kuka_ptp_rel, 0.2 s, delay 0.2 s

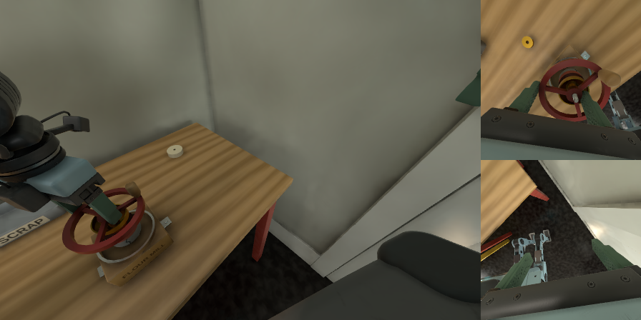R joints 56 131 11 112 -40 104 -156, 299 -399 344, 0 0 -100, 0 -100 0, 110. L joints 144 41 -95 113 -72 92 38, 460 168 142, -1 0 -100, -55 -83 0, 76. Torso joints 304. Base. Camera 223 -29 410, 69 -26 -68, -35 -93 0

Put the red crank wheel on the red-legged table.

R: PTP_REL {A1 0.06, A2 -0.03, A3 -0.03, A4 0.02, A5 -0.01, A6 0.03, A7 0.00}
L: PTP_REL {A1 0.84, A2 -0.35, A3 0.77, A4 -0.87, A5 1.09, A6 1.11, A7 -0.24}
L: GRIP(59.8)
